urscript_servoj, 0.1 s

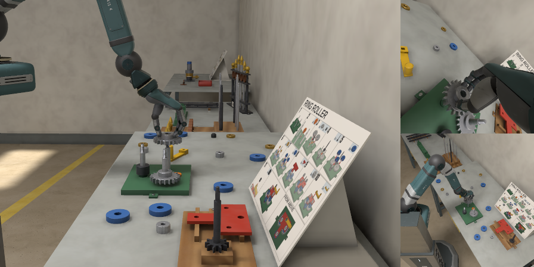R joints 56 42 122 -21 0, 350 -406 137, -1 1 -100, 56 -83 -1, 32, tips 15 20 124, 25 67 126, 6 66 125. Torso joints 769. Base. Camera -705 -1114 437, 85 48 -23, 50 -87 1
servoj([0.9811, 0.7386, 2.1337, -0.3681, -0.0032])
rq_move(170)
set_thumb([0.015, 0.020, 0.124])
set_index([0.025, 0.067, 0.126])
set_middle([0.006, 0.066, 0.125])
set_torso([0.769])
set_base([0.000, 0.000, 0.0000])

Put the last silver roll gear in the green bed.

servoj([0.9816, 0.7952, 2.1140, -0.4060, -0.0032])
rq_move(210)
set_thumb([0.018, 0.046, 0.117])
set_index([0.022, 0.053, 0.121])
set_middle([0.005, 0.055, 0.120])
set_base([0.000, 0.000, -0.0001])
